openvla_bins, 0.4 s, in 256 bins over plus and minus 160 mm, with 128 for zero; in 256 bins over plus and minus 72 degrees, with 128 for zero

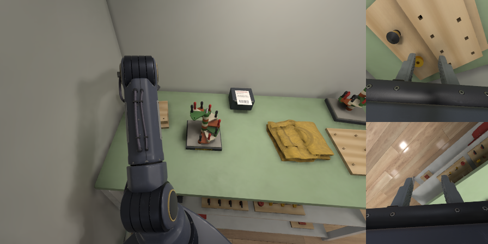R 534 315 372, 0 65 76, -75 -50 43, 50. L -206 -102 938, -7 62 78, -54 64 -55, 40. Base. Head 45 49. Camera 728, 0 -65 -76

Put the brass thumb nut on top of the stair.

128 128 128 128 128 128 116 111 120 155 125 119 106 94 128 128 128 128 128
